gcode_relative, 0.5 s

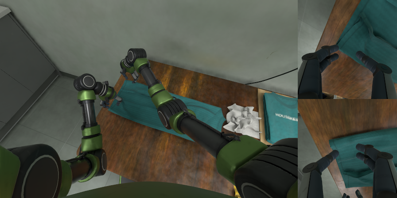R 658 122 68, 0 -1 -100, -44 -90 1, 40, tips 0 -29 145, 12 28 146, -12 28 146. L 471 215 64, 0 0 -100, 13 -99 0, 40, tips 0 29 146, 12 -28 147, -12 -28 146. Base. Head 0 60. Camera 101 1 778, 50 0 -87, 0 -100 0

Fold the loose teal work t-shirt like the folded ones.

T1 G91 G1 X5.4 Y4.2 Z-2.6 A0.3 B-0.3 C0.4 S40.0
T2 G91 G1 X0.3 Y-2.0 Z-0.9 A0.1 B0.1 C-1.0 S40.0
